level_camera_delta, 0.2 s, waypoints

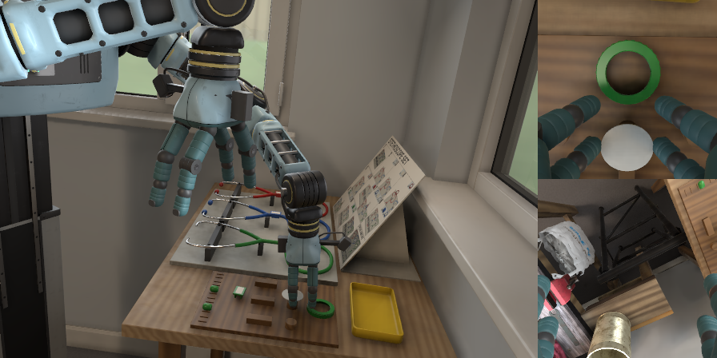R -59 188 521, 0 100 0, 55 0 84, 112, tips 19 -66 131, 19 66 131, -19 66 131, -19 -66 131. L 114 491 781, 11 99 -1, -9 0 -100, 40, tips 19 28 131, 19 -28 131, -19 -29 131, -19 29 131. Base. Camera 522, 3 31 95, 100 -9 0

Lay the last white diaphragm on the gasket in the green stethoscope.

R500500500500500500500 L500500500500500500501t500500500i500500500m500503500r500497500 B500500500
